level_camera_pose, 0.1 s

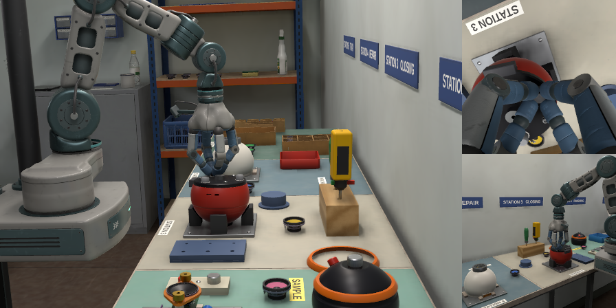R -53 337 1469, 0 100 0, 94 0 35, 10, tips 0 -14 156, 14 0 157, 0 15 156, -15 0 156. Base. Camera 467, -1 20 98, 100 4 0
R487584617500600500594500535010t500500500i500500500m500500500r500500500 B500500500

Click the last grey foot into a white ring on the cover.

R487586616500600500594500534000t500526482i460500467m500461468r538500470
